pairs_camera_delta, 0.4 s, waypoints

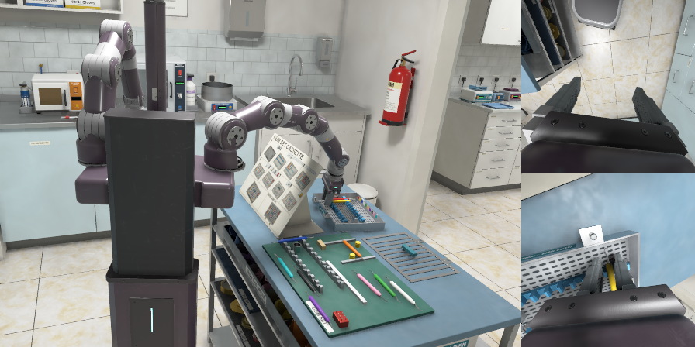R 275 109 1833, -13 77 62, -17 -64 75, 25. L -477 -67 1681, -7 93 36, -100 -4 -9, 94. Base. Camera 776, 7 -93 -36

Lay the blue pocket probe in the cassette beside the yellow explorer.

R: position x=+1 y=-3 z=-3 rotation rx=-0.1 ry=+0.1 rz=-0.1 grip=+2 | L: position x=+0 y=+0 z=+0 rotation rx=+0.1 ry=+0.0 rz=+0.0 | base forward=+0 left=+0 turn_left=+0.0
